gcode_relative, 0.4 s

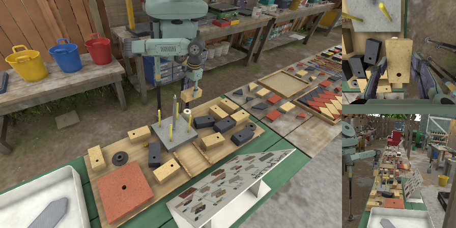R 603 22 184, 0 0 -100, -91 -41 0, 54. Base. Camera 1303 -182 715, -70 9 -70, 12 99 1

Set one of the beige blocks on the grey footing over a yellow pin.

G91 G1 X36.4 Y-81.8 Z44.3 A0.0 B0.0 C0.0 S44.1
